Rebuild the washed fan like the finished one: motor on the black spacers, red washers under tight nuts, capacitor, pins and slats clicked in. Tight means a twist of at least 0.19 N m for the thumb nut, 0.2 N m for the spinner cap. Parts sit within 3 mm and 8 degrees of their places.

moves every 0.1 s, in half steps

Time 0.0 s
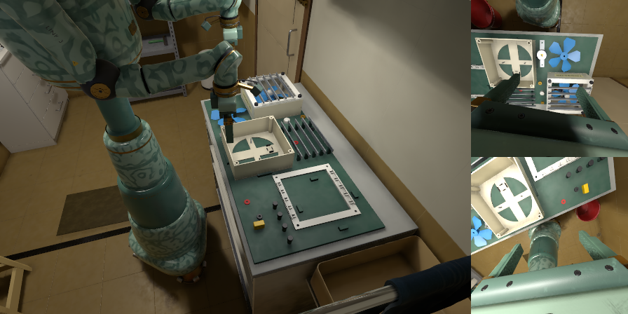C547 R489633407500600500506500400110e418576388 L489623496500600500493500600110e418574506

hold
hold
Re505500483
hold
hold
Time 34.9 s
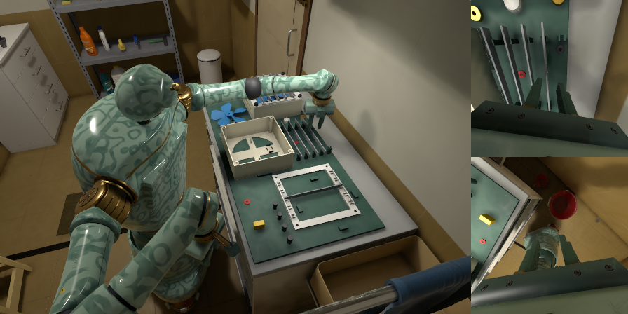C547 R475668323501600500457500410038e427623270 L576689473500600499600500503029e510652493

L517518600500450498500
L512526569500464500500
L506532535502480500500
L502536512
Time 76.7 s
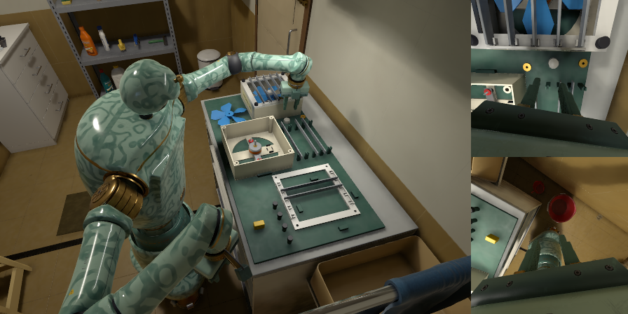C547 R482667313501600500446501416038e426630271 L554681495494599509599505513037e492638518

L590544562507418495503
L571552549508428497500
L555556537508440497500
L532552521506458497500
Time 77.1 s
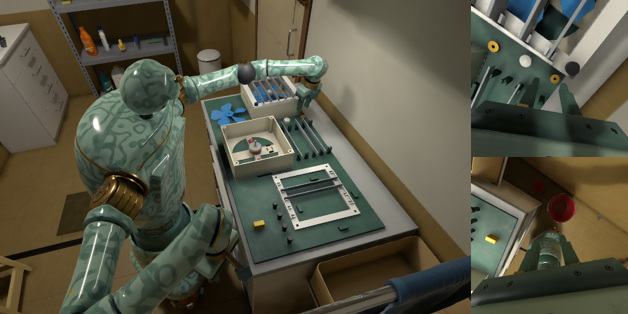C547 R482667313501600500446501416038e426630271 L570691506490599509578502562040e503640501

L514542510504476497500
L505526503
L500510502502498498500
hold
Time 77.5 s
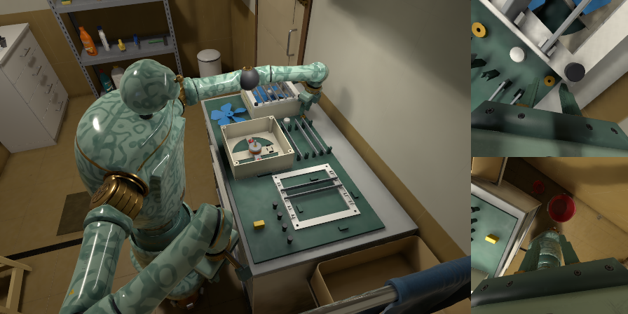C547 R482667313501600501446501416038e426630271 L572697507490599509571501571040e505643497

hold
L500516498
L500530498
L500538500
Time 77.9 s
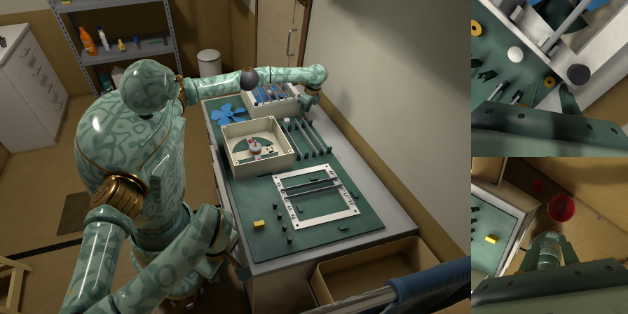C547 R482667313501600501446501416038e426630271 L572700507490599509571500571040e505644497

L500534500
L500522500
L500508500
hold
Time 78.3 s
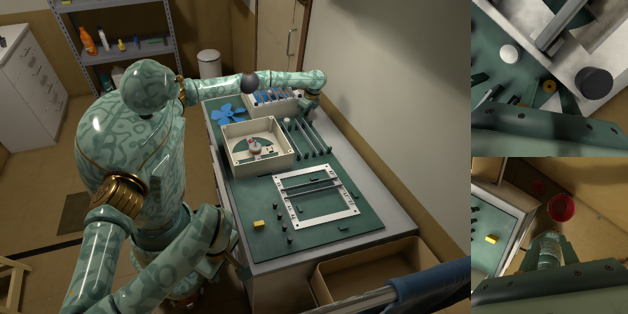C547 R482667313501600501446501416038e426630271 L572705507490599509571500571040e505647496

L500498500500500500479
hold
hold
hold
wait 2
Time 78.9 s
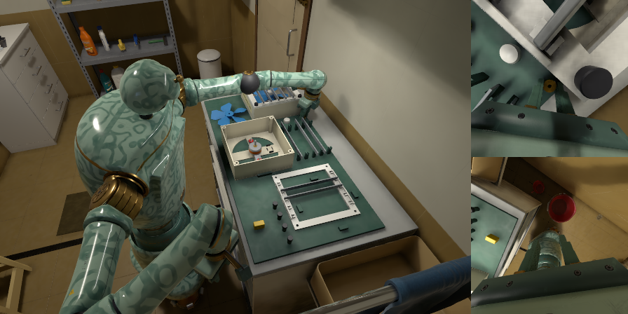C547 R482667313501600501446501416038e426630271 L572705507490599509571500571023e506647495

L498482498500498500500
L493464495500492500500
L475442484500476500500
L452430470500460500500
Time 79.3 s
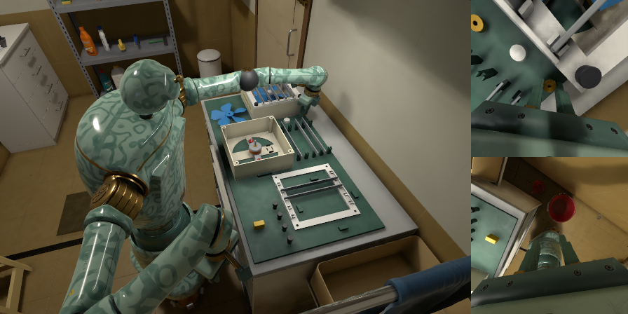C547 R482667313501600501446501416038e426630271 L570698505490599509565500576023e504644500

L427426456500448500500e452460585
L407434443498444500500
L395446435498442502500
L393456431499440504500
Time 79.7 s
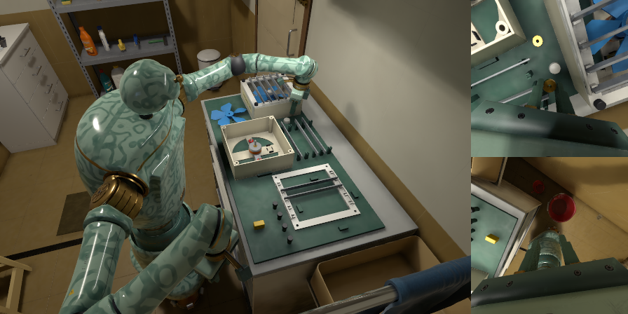C547 R482667313501600501446501416038e426630271 L553684494489599505532499595023e492636518

L390464430497440505500
L388472430496440503500
L388484428498440502500
L390496428498442502500
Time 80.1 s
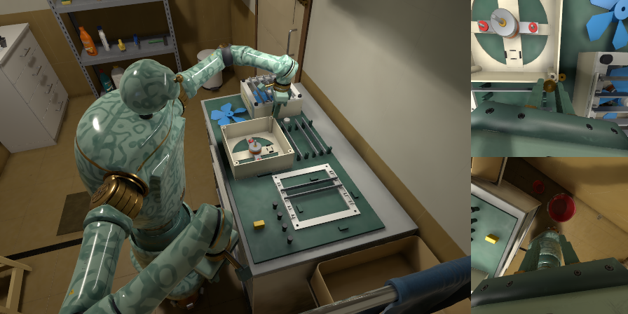C547 R482667313501600501446501416038e426630271 L531679480488599499489500599023e482631527

L394514429498442502500
L402532436498444502500
L425552452498450502500
L449564466498458500500
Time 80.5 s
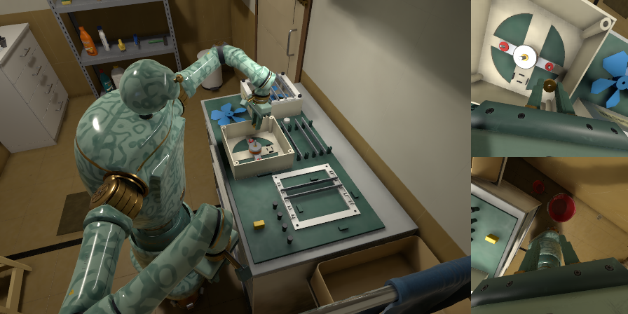C547 R482667313501600501446501416038e426630271 L511685467489599494452500588023e477631531

L473560482498470500500
L489542494498482500500
L498522498
hold
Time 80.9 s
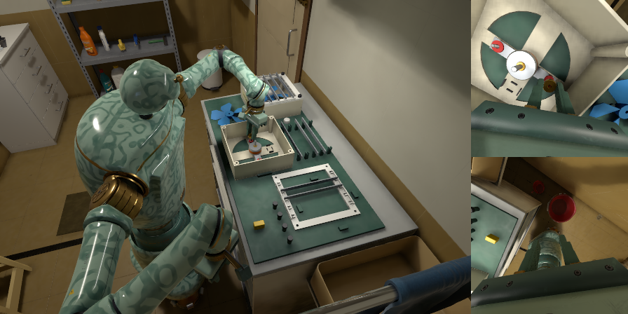C547 R482667313501600501446501416038e426630271 L508695465489599491439501579023e477635531

hold
hold
L498500500
L498504500
L498508498
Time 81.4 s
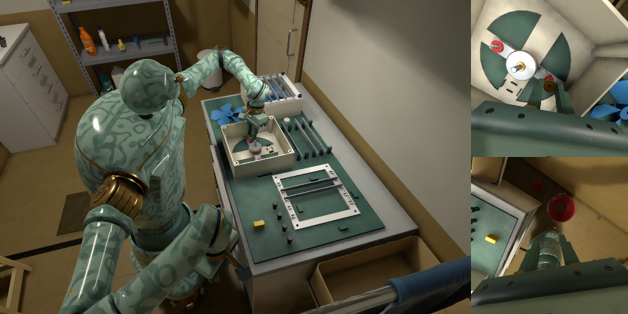C547 R482667313501600501446501416038e426630271 L508695465489599491439501580023e477635531

L500508498
L500508500
L500508500
L500508500
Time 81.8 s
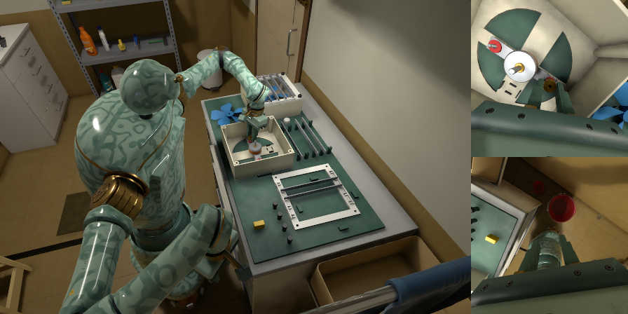C547 R482667313501600501446501416038e426630271 L508697464489599491439501580023e477636531

L498508500
L498506500
hold
hold
L500498500
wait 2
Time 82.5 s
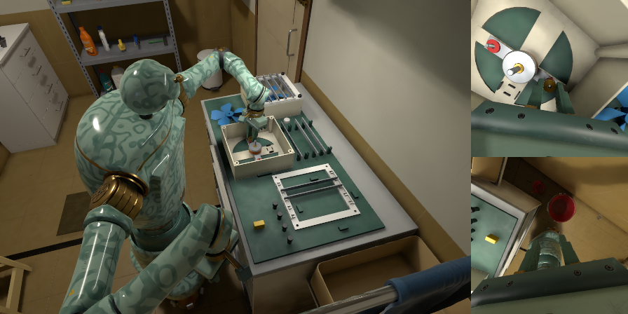C547 R482667313501600501446501416038e426630271 L508698464489599491439501580023e477636531

hold
L498500500500500500510
L498500500500500500508
hold
L500498500
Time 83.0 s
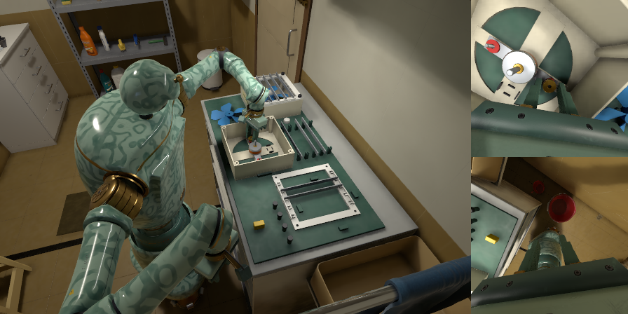C547 R482667313501600501446501416038e426630271 L508698464489599491439501580031e477637531

L500498500503498495500
L500500500511492484500
L498500498517490479487
hold
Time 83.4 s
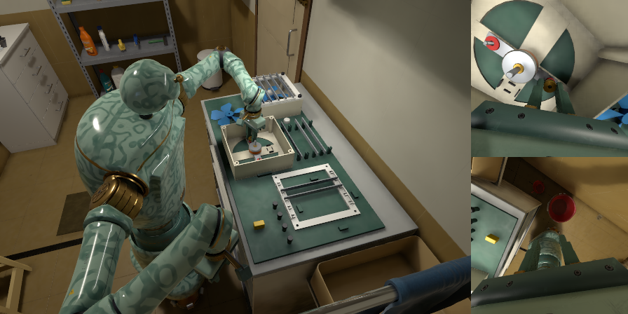C547 R482667313501600501446501416038e426630271 L508698464498600498436501577023e478636531

L500498500503498495500
L500498500
L500500500500512500500
L500500500500544500500
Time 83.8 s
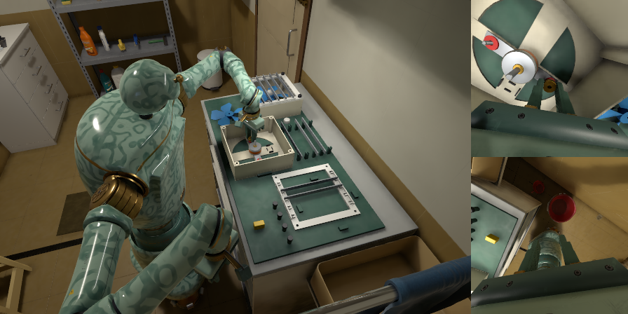C547 R482667313501600501446501416038e426630271 L508698464500600499438501579023e479635530

L500500500500578500500
L500500500500600500500
L500500500500612498500
L500500500500616500500
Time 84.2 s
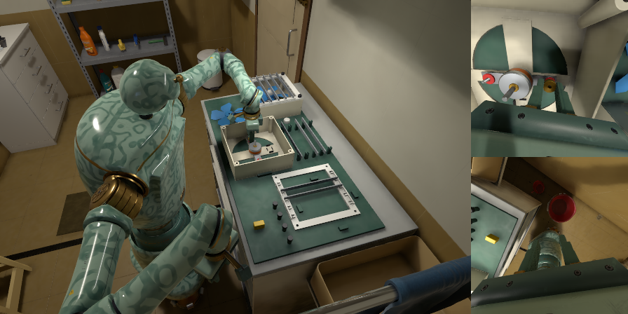C547 R482667313501600501446501416038e426630271 L508699464500600499500501600023e479638530

L500500500500616500500
L500500500500616500500
L498500500500616500500
L498500500500616500500
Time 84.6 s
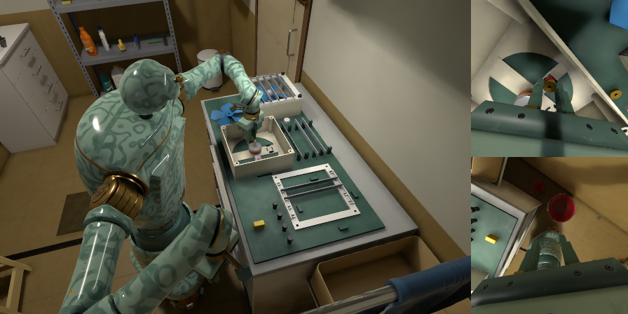C547 R482667313501600501446501416038e426630271 L508699464500600500575500566023e479640530

L500500500500616500500
L500500500500616500500e500504500
L500500500500616500500
L500500500500616500500
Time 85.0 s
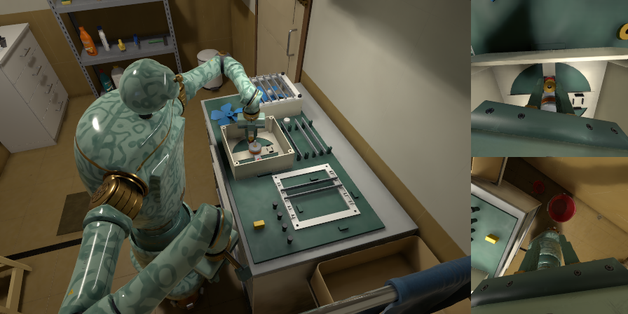C547 R482667313501600501446501416038e426630271 L508699464500600500599500488023e479642530

L500500500500616500500
L500500500500616500500
L500500500500616500500
L500500500500616500500
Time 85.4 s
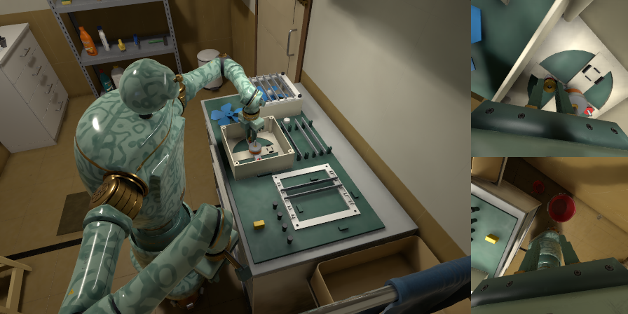C547 R482667313501600501446501416038e426630271 L508699464501600500557500418023e479645530

L500500500500616500500
L500500500500616500500
L500500500500616500500
L500500500500616500500
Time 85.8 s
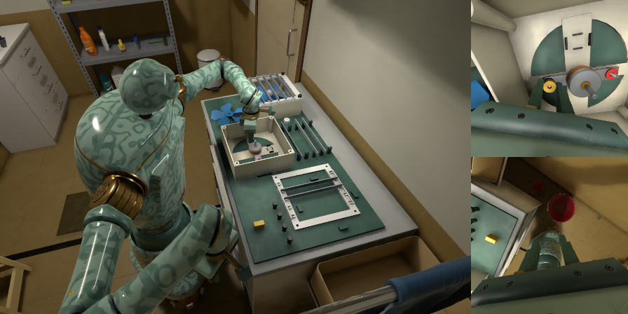C547 R482667313501600501446501416038e426630271 L508699464501600500477500403023e478648530

L500500498500616500500e500506500
L500500498500616500500
L500500498500612500500
L500500498500602500500
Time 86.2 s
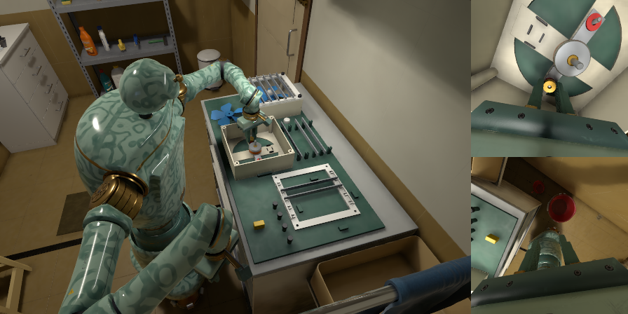C547 R482667313501600500446501416038e426630271 L508699465501600500413500451023e478650530

L500500498500580500500
L500500498500542500500
hold
hold
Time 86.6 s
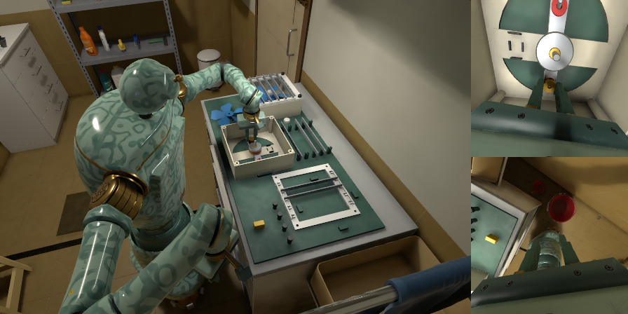C547 R482667313501600500446501416038e426630271 L508699465501600500401501486023e478651530

L500500498498500500510
L500500498498500500509
L500500498500498500500
L498498500502472500500
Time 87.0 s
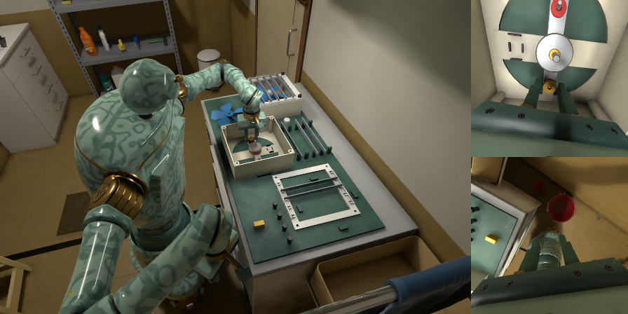C547 R482667313501600501446501416038e426630271 L508699464500600499401500486032e478651530

L498498500500438500500
L498498500500408500500
L500500500500392500500
L500500500500388500500
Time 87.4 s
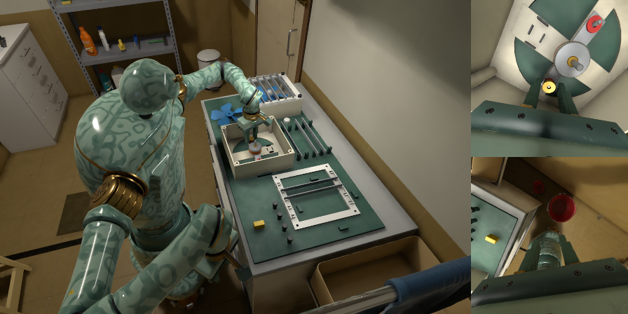C547 R482667313501600501446501416038e426630271 L508699464501600499426500433032e478649530

L500498502500386500500
L498498500500384500500
L498500500500384500500
L498500500500384500500
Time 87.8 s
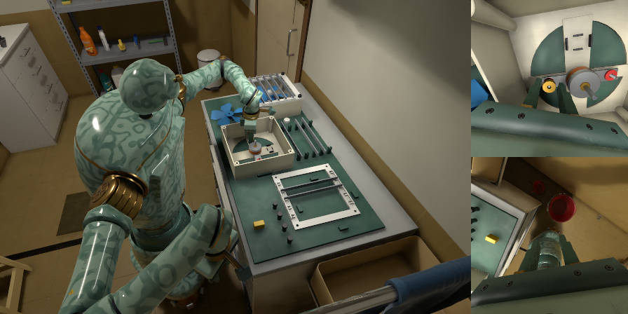C547 R482667313501600501446501416038e426630271 L508699464501600499489499401032e478647531

L500498500500384500500
L500498500500386500500
L500498500500386500500
L498498502500386500500
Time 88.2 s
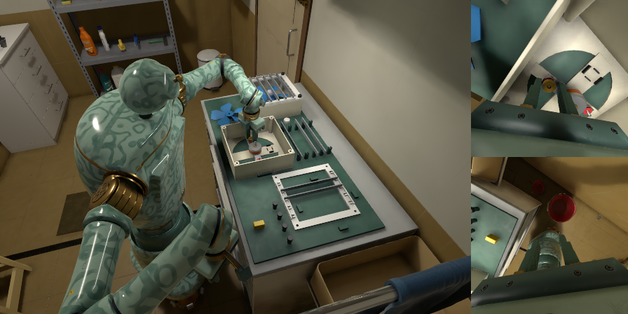C547 R482667313501600501446501416038e426630271 L508699464501600499574499433032e478645531

L498500502500384500500
L498500500500384500500
L500500500500384502500e505482495
L500498500500386502500
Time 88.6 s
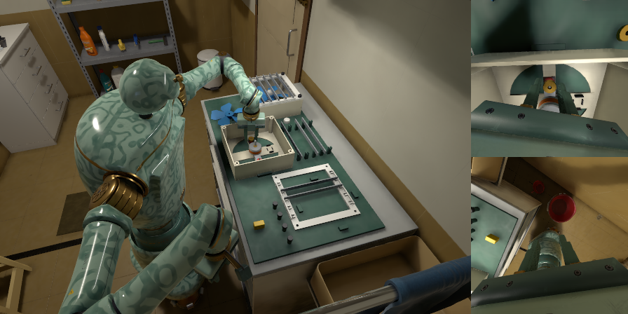C547 R482667313501600501446501416038e426630271 L508699464500600500599500510032e479642531

L500498500500386500500
L498500500500384500500
L498498500500386500500
L498498500500386500500
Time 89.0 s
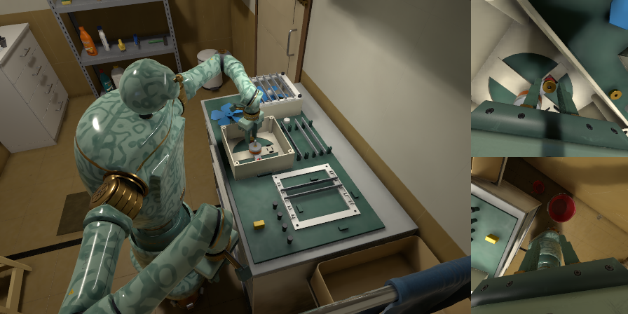C547 R482667313501600501446501416038e426630271 L508699464500600500560500580032e479639530

L498500500500384500500
L500500500500384500500
L500498500500386500500
L500498500500396500500
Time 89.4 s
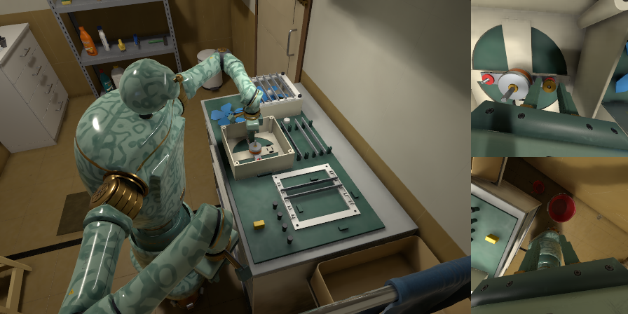C547 R482667313501600501446501416038e426630271 L508699464500600499480501598032e479637530

L498500500500408500487
L500500500500440500500
L500498500500476500500
hold
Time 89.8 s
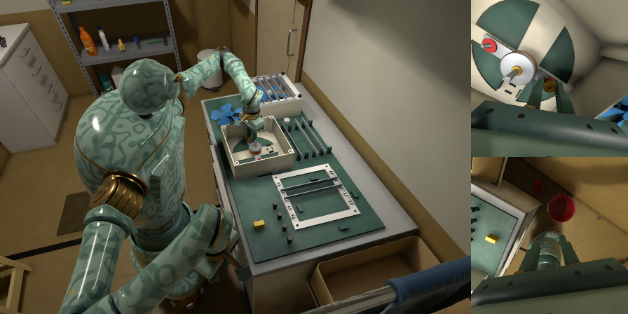C547 R482667313501600501446501416038e426630271 L508699464500600499440501580024e479636530

L500498500500502500494
L500498500500528500500
L500498500500562500500
L500498500500592500500e502504500
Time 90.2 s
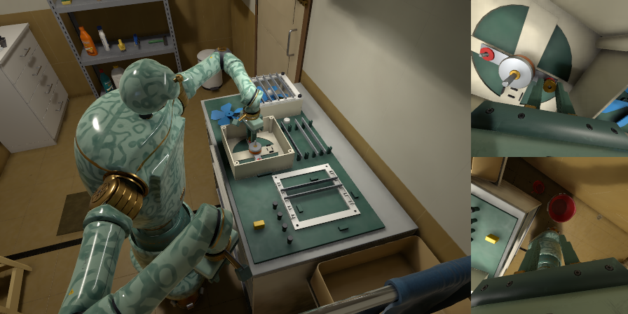C547 R482667313501600501446501416038e426630271 L508699464500600499458501591024e479637530

L498500500500608500500
L498500500500614500500
L498500500500616500500
L500500500500616500500
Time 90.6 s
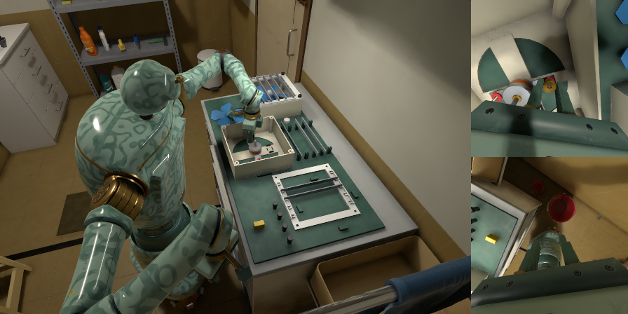C547 R482667313501600501446501416038e426630271 L508699464500600500536500593024e479639530

L500498500500616500500
L500498500500616500500
L500500500500616500500
L498500500500616500500e498504500
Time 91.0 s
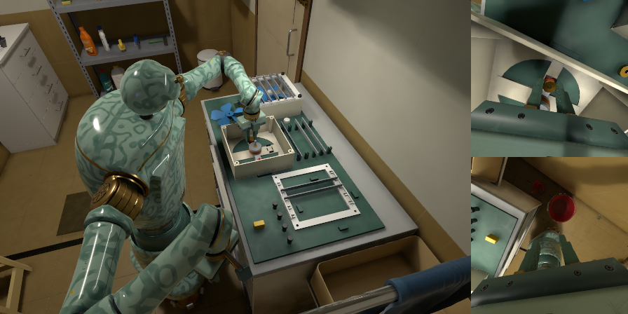C547 R482667313501600501446501416038e426630271 L508699464500600500594500535024e479642530

L498500500500616500500
L498500500500616500500
L500500500500616500500
L500500498500616500500
